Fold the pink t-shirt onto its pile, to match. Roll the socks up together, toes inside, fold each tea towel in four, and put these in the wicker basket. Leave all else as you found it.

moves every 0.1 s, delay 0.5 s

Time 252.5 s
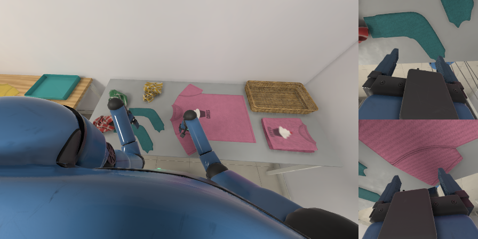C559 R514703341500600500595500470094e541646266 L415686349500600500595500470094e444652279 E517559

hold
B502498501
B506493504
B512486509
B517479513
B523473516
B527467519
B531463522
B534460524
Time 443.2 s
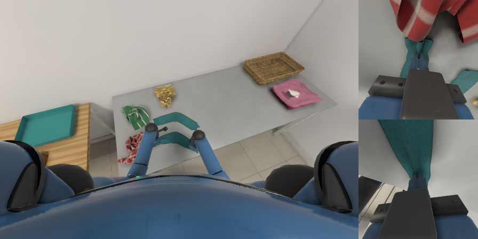C560 R527725319500600500557500582004e553653244 L456725331500600500467500594004e445653253 E500560

R505468507508500498500 L505467507508500498500
R503468513509500498500 L504467513509500498500
R500470519509500498500 L501470519510500499500
R498473525510500498500 L497473525510500499500
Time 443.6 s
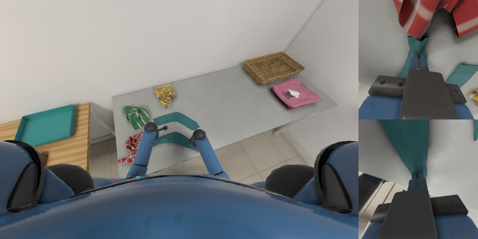C560 R528718319501600505557496582004e554653241 L457718332501600505467496594004e445653250 E500560

R496476528510500498500 L495476529509500498500
R496481532510500498500 L496481532509500498500
R496486534510500499500 L496486534510500499500
R497491536508500499500 L497492535508500499500
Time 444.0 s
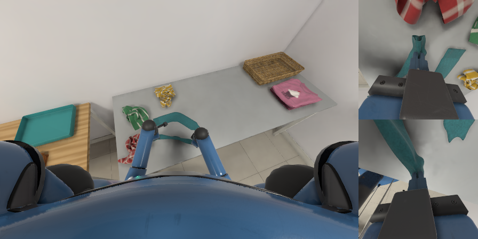C560 R529704325503598518556484581004e555653240 L459704338503598518467484593004e444653248 E500560

R499496536505500499500 L499495537506500499500
R501498537504500499500 L500498537505500499500
R502498537504500499500 L501498537504500500500
R502498536504500499500 L503498536504500500500
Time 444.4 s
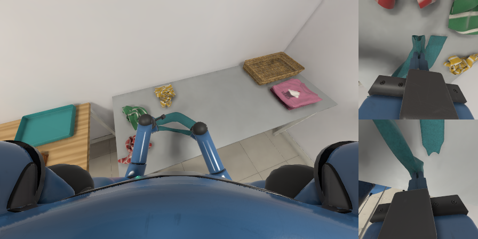C560 R528695340506594533556469577004e553653246 L457695353506594533466471589004e445653254 E500560

R503499535504500500500 L504498536504500499500
R504499535504500500500 L504499535504500499500
R504498535504500499500 L504498534504500499500
R504498531504500499500 L504499531504500500500
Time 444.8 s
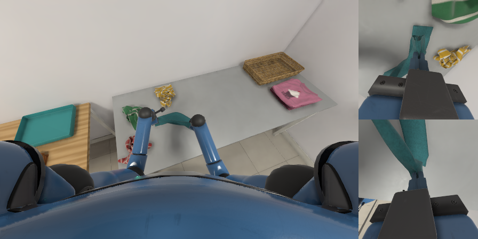C560 R528694355507592538555465576004e549653257 L457694367507592538466466588004e446652266 E500560

R504499526 L504499526
R503499519502500500500 L503499518502500500500
R502499512 L502499512
R501499505 L501499505
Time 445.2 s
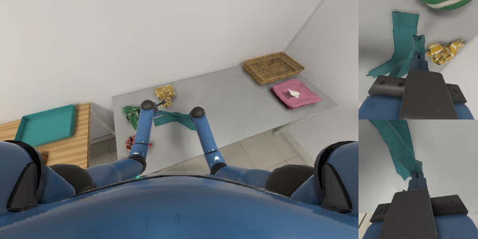C560 R530694372508590544555460573004e546651269 L459694385508589544465461585004e447648278 E500560

hold
hold
hold
hold
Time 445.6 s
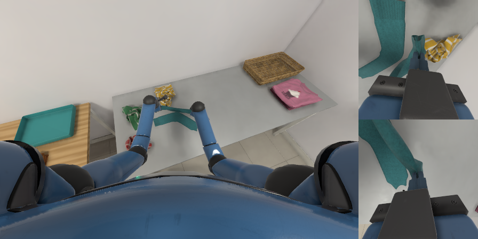C560 R531694380508589546555458572004e545649275 L460694392508588546466459584004e448645285 E500560

hold
hold
hold
hold
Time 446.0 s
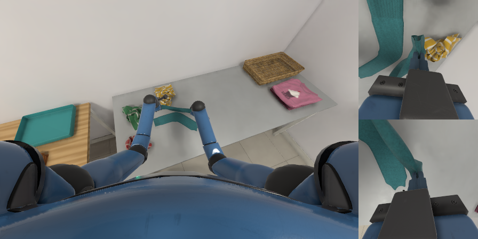C560 R531694380508589546555458572004e545649276 L460694392508588546466459584004e448645286 E500560

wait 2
R500501503 L500501503
R501503506 L501502507
R502505510501500500500 L502504511
R502508513 L502508513
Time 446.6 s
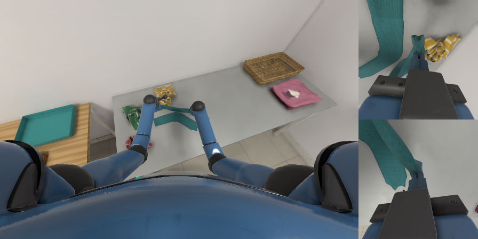C560 R531694380508589546555458572004e545649276 L460694392508588546466459584004e448645286 E500560

R502513509499500500500 L501513510499499500500
R501518503498500500500 L501518503498499500500
R499520494497500501500 L499520493497500500500
R498519485496500501500 L497519485496500500500
R497518481496500501500 L497518481496500501500
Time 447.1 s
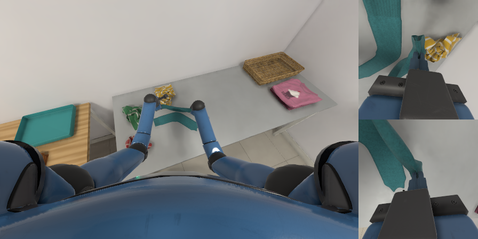C560 R531696384508588546555457572004e545647279 L461696397508589546466459585004e449643290 E500560

R497517480496500500500 L497517481496500501500
R497516481494500501500 L497517480494500501500
R496517480492500501500 L497516480492500501500
R496516479490500502500 L496515479490500502500
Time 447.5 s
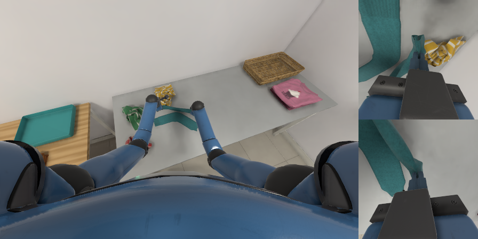C560 R531703383507590543555461574004e545647279 L460703395507590542465463586004e448643290 E500560

R496515478489500502500 L496515478489500502500
R497515478487500502500 L496516479487500502500
R497516482486500502500 L497517482486500502500
R498515491486500502500 L499515491487500502500
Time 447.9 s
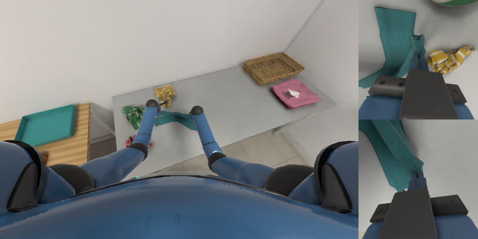C560 R530711375506593535556468577004e545648277 L459711387506594535466469589004e448644288 E500560

R500513500488500502500 L500512499488500502500
R501509504491500502500 L500508504490500502500
R501505504494500501500 L501505504493500501500
R501502502497500501500 L501502502
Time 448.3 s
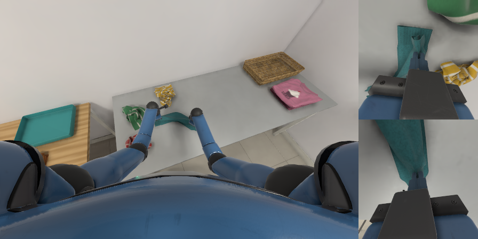C560 R528719365503599516556485581004e545647279 L457719377503599515466486593004e448643291 E500560

R500500499
R500498499500500500500
R500499499
hold
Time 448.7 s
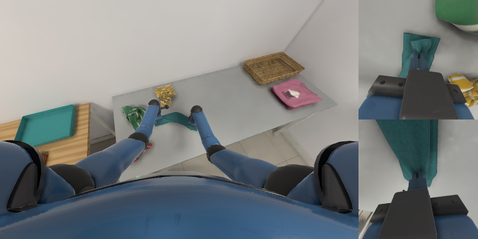C560 R528723365501600502557498582003e544643288 L457723377500600501466499594004e450634303 E500560

hold
hold
R500502500 L500502499
R500503499 L500504498
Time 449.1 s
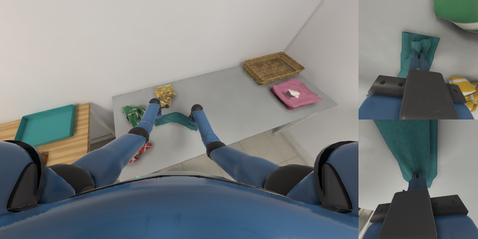C560 R528723365500600501557499582003e544642290 L458723378500600500466500594004e450634305 E500560

R500502499 L500503498
hold
R500501500499501500500
hold
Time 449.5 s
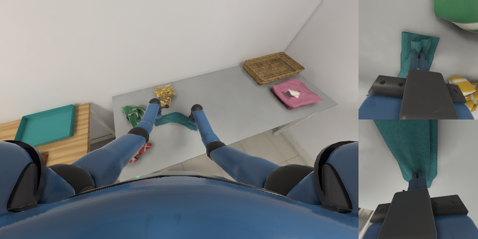C560 R528724365500600500557500582003e544642290 L457724378500600500466500594004e450633304 E500560

hold
R500500500500500500533 L500501499499500500532
hold
hold
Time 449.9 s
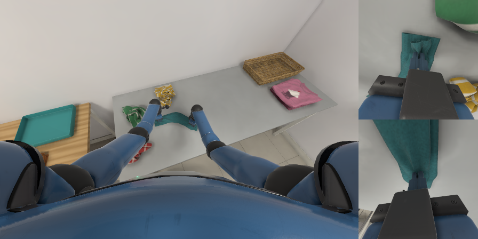C560 R528725365500600500557500582003e543642290 L457725378500600501466500594004e450633305 E500560

hold
hold
hold
hold
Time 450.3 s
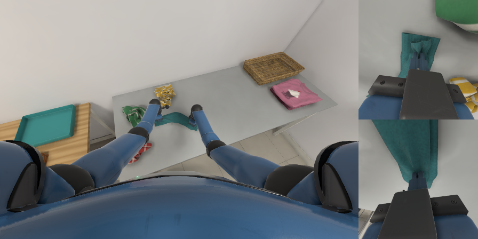C560 R528725365500600500557500582005e543642291 L458724378500600500466500594004e450633305 E500560

hold
hold
R500495500 L500496500
R500488500 L501489500
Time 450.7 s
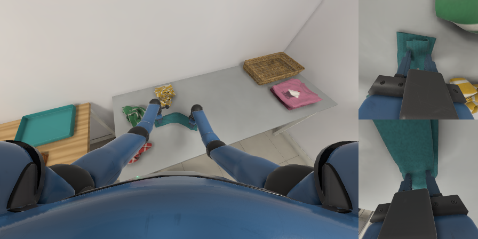C560 R528725365500600500557500582036e543642291 L458725378500600500466500594035e450633305 E500560

R500479500500499500500 L501480500501501500500
R500472500500500500500 L500472499
R500472499500506500500 L499468498500503500500
R501476498500512500500 L498467496500507500500
R502480498500515500500 L497469490500509500500
R504483498500516500500 L495471485499509500500
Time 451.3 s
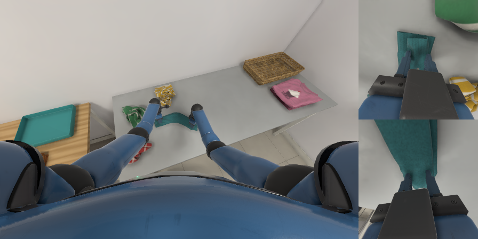C560 R528720365500600500557500582036e544643288 L458720377500600500467500594036e450635302 E500560

R506485497500517500500 L492473479499510500500
R507487495500518500500 L490475474500510500500
R508490493500517500500 L488479469500510500500
R509491493500516500500 L486483465499509500500
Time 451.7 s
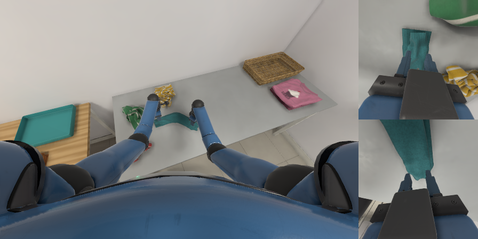C560 R529710365500600500566500575036e544644286 L457708376500600501474499596036e449640296 E500560

R509494494500515500500 L487488466499508501500
R508497495499512500500 L489493470499507501500
R506499496499508500500 L491497478499505500500
R504500498500505500500 L494499486500503500500
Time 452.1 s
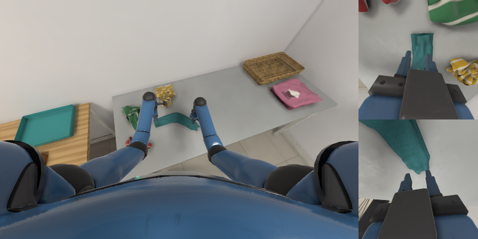C560 R531703363500600501584500555036e546646283 L454696366500600501488499599036e447646284 E500560

R502500499500503500500 L497500493
hold
L500500499
hold
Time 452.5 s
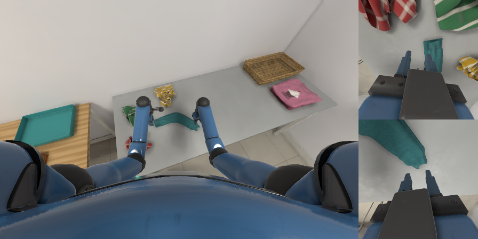C560 R535701361500600500593500537036e547647282 L448692353500600500499500600036e445650274 E500560

hold
B504498496
B511494490
B518489483
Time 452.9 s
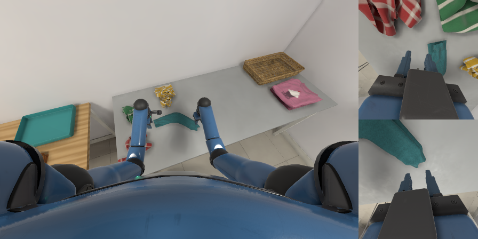C560 R536701360500600500594500533036e547647281 L447691350500600501501499600036e445650272 E500560

B523485477
B527483473
L502500502 B530481471
B530481471
B528483473
